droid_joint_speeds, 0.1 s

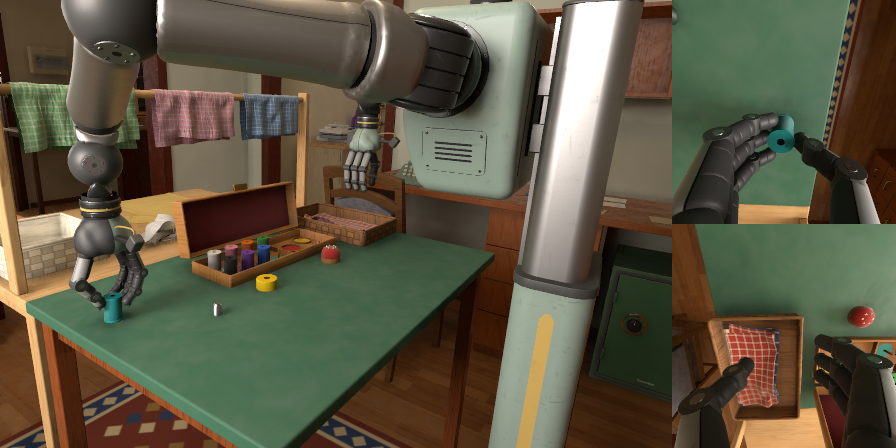R joints 124 56 -122 132 -76 12 73, 401 -268 171, -1 1 -100, 1 100 1, 69, tips 0 -44 145, 23 43 146, 0 43 147, -23 43 146. L joints 102 55 -124 91 -65 7 30, 537 398 44, 1 -1 -100, 9 100 -1, 23, tips 0 18 144, 23 -16 145, 0 -23 147, -23 -16 145. Torso joints 715. Base. Camera -148 809 389, 49 -83 -27, -85 -52 4

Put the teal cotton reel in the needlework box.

[0.00, 0.00, 0.00, 0.00, 0.00, 0.00, 0.00, 0.45, 0.000, 0.000, 0.000, 0.000, 0.000, 0.000, 0.000, 0.000, 0.000, 0.000, 0.000, 0.000, 0.08, 0.03, 0.02, 0.04, -0.09, 0.02, 0.01, 0.93, 0.000, 0.000, 0.000, 0.000, 0.000, 0.000, 0.000, 0.000, 0.000, 0.000, 0.000, 0.000, 0.000, 0.000, 0.000, 0.00]
